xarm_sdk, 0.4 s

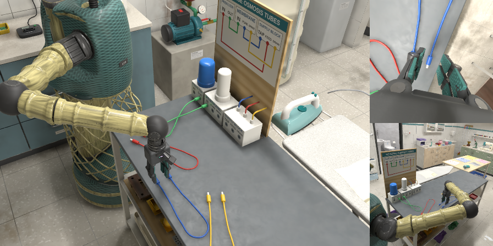R 753 -423 77, 0 0 -100, -41 -91 0, 40. Camera 1343 -1105 1122, -43 62 -66, 82 57 1
arm.set_servo_cartesian([752.5, -422.7, 76.6, -180.0, 0.1, -24.2])
arm.set_gripper_position(302)

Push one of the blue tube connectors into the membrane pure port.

arm.set_servo_cartesian([752.0, -422.5, 43.9, -180.4, 0.4, -23.7])
arm.set_gripper_position(226)
